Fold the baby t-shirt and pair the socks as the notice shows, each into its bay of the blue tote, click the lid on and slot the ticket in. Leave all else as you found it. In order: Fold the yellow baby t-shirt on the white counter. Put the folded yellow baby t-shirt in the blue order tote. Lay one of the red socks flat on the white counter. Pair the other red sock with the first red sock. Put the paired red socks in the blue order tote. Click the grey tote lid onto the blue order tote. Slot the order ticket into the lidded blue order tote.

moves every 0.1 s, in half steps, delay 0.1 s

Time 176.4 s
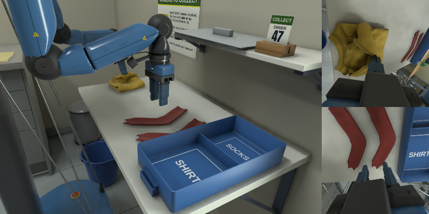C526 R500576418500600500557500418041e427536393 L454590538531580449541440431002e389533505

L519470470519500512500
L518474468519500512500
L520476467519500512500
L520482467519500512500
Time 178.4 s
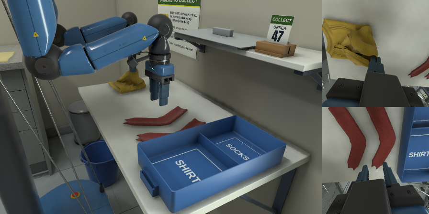C526 R500576418500600500557500418041e427536393 L468579515504600493551491414002e391534493

L512496481509500507500
L514498478511500507500
L513500476511500507500
L515502474511500507500
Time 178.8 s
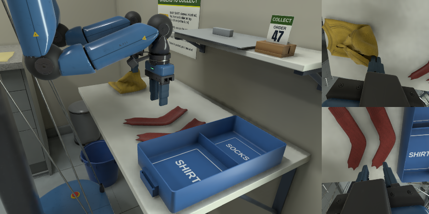C526 R500576418500600500557500418041e427536393 L471578510500600500551500414002e394534492

L517508474511500507500
L517516472511500507500
L517524470513500507500
L518530468513500507500
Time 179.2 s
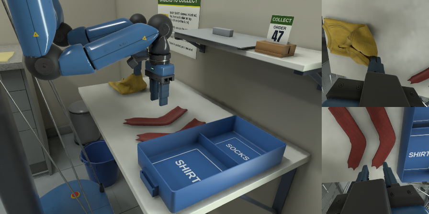C526 R500576418500600500557500418041e427536393 L474581505494599508551510414002e399533491

L518534468511502507500
L519534470511502507500
L517530474513500507500
L515526476513500507500
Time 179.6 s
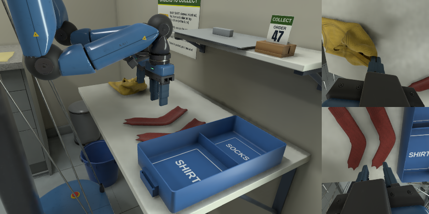C526 R500576418500600500557500418041e427536393 L478588498489598518549521416002e405531488

L513526476511500505500
L514524478509500505500
L512520479509500505500
L512520481509500505500
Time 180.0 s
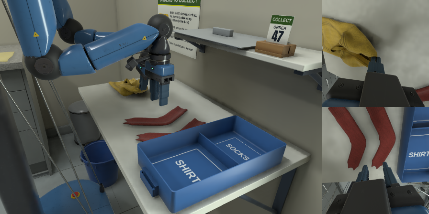C526 R500576418500600500557500418041e427536393 L481594493484595526548531418002e412528485

L510520483509500505500
L510518483509500505500
L510516485509500505500
L509514487509500505500
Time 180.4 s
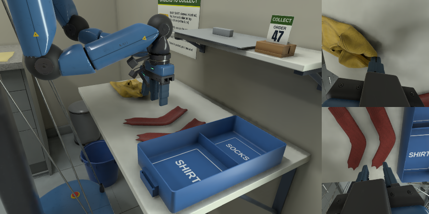C526 R500576418500600500557500418041e427536393 L484598489480592533547538420002e419525481

L507514487507500505500
L507512489506500503500
L507510491506500503500
L503510494504500504500
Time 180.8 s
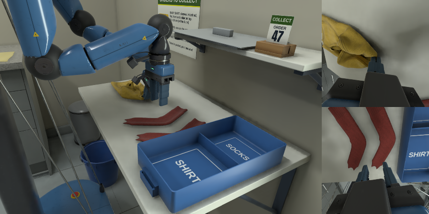C526 R500576418500600500557500418041e427536393 L485602486477590538546545423002e426520478

L502506496
hold
hold
hold
hold
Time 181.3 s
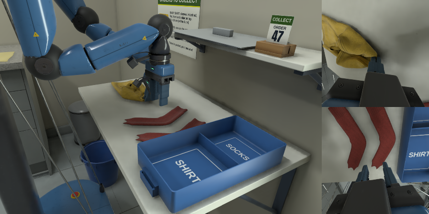C526 R500576418500600500557500418041e427536393 L486603485475588540545547424002e429518477

L500498500502500500514
L500498500502500500506
L500500500500500500510
L500500500
hold
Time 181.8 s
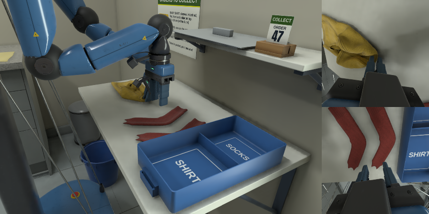C526 R500576418500600500557500418041e427536393 L486603485475588540545547424016e429518477

L500498500
L500498500500500500506
hold
hold
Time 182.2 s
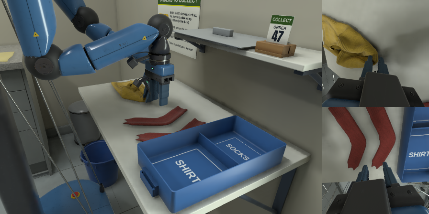C526 R500576418500600500557500418041e427536393 L486603485475588540545547424018e429517477

hold
L500498498498502498500
L501496494496502496500
L505494489494500497504
L508492485493500495500
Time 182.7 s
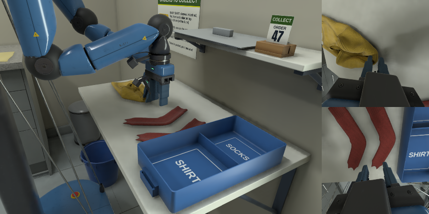C526 R500576418500600500557500418041e427536393 L486603484477589539545545423018e428519477

L508490485493500495506
L507490489493500495500
L503486494491500495506
L500484496487500493500
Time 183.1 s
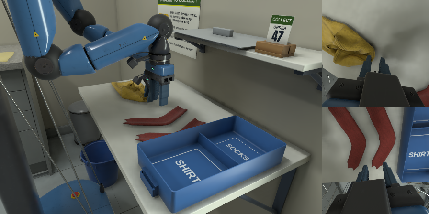C526 R500576418500600500557500418041e427536393 L488601481480592534547539421024e426520477

L494480499485500492507
L490474501487500491500
L488470501487500491506
L488468501487500491500
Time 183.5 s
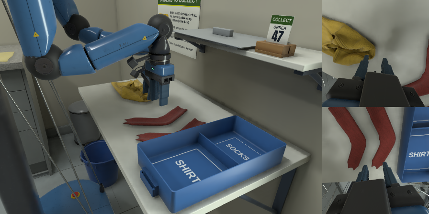C526 R500576418500600500557500418041e427536393 L487596481486596525548529417037e418525481

L486470504487500493507
L486472504487500493500
L485474506487498493508
L483478506491498495500
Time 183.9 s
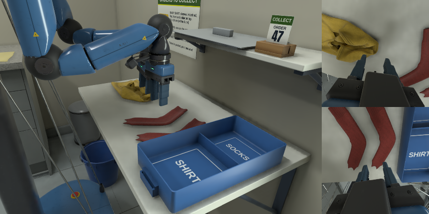C526 R500576418500600500557500418041e427536393 L484589481492599515550517415050e410529484

L481480510494500497508
L481480514494500497500
L478480519494500497508
L474482521494500497500
